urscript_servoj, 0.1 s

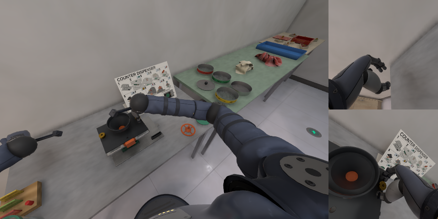R joints 60 24 -70 104 30 -88 65, 553 -32 170, 1 -1 -100, 100 8 1, 38, tips 15 20 124, 24 74 125, 6 74 125, -10 40 66, -22 40 59. L joints 69 66 -92 101 14 -74 77, 577 483 151, 12 48 -87, -87 -38 -33, 38, tips 15 -20 124, 24 -73 126, 6 -73 125, -10 -40 66, -21 -39 60. Torso joints 690. Base. Head -21 47. Camera 125 -28 662, 64 -24 -73, -35 -94 0
servoj([1.0542, 0.4105, -1.2203, 1.8229, 0.5314, -1.5397, 1.1325]) # right
rq_move(153) # right
set_thumb([0.015, 0.020, 0.124]) # right
set_index([0.024, 0.074, 0.125]) # right
set_middle([0.006, 0.074, 0.125]) # right
set_ring([-0.010, 0.040, 0.066]) # right
set_little([-0.022, 0.040, 0.059]) # right
servoj([1.2060, 1.1569, -1.6003, 1.7566, 0.2440, -1.2880, 1.3457]) # left
rq_move(154) # left
set_thumb([0.015, -0.020, 0.124]) # left
set_index([0.024, -0.073, 0.126]) # left
set_middle([0.006, -0.073, 0.125]) # left
set_ring([-0.010, -0.040, 0.066]) # left
set_little([-0.021, -0.039, 0.060]) # left
set_torso([0.690])
set_base([0.000, 0.000, 0.0000])
set_head([-0.3622, 0.8176])

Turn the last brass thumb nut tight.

servoj([1.0651, 0.4970, -1.2082, 1.8247, 0.6928, -1.3076, 0.8059]) # right
set_thumb([0.015, 0.019, 0.124]) # right
set_little([-0.021, 0.040, 0.059]) # right
servoj([1.2049, 1.1574, -1.6006, 1.7533, 0.2442, -1.2836, 1.3460]) # left
rq_move(155) # left
set_thumb([0.016, -0.020, 0.124]) # left
set_middle([0.007, -0.073, 0.125]) # left
set_ring([-0.010, -0.040, 0.065]) # left
set_base([0.000, 0.000, -0.0002])
